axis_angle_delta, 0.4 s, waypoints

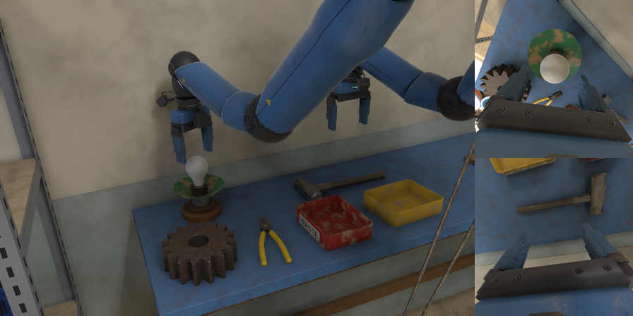R 586 -75 199, 0 0 -100, 0 100 0, 94. L 623 368 185, -1 0 -100, 46 -89 0, 84. Base. Camera -359 586 595, 87 -30 -40, -35 -93 -7

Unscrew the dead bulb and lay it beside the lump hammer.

right position: 0.0 0.0 0.0
left position: 0.2 -0.3 -4.4; rotation: 0.02 -0.56 -0.83 0.6
base: 0.0 0.0 0.0
